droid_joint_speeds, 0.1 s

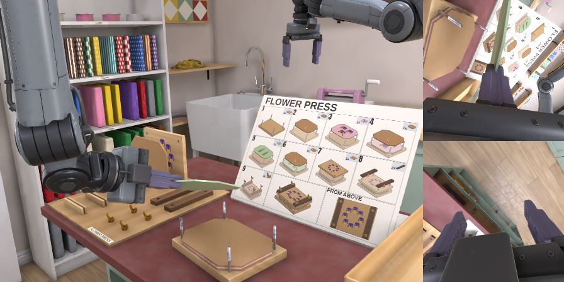R joints 43 -6 -12 68 0 -102 14, 662 -126 1200, 16 -3 -99, -2 -100 3, 94. L joints -2 80 -84 86 34 54 -31, 183 393 1023, 36 -85 -37, 43 -20 88, 2. Torso joints 772. Base. Camera -509 491 1286, 94 -24 -26, -26 -96 -4

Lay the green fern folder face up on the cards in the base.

[-0.01, 0.00, 0.00, 0.01, 0.00, -0.01, 0.00, 0.00, 0.38, -0.24, -0.40, -0.22, -0.50, 0.30, -1.12, 1.00, -0.002, 0.000, 0.000, 0.00]
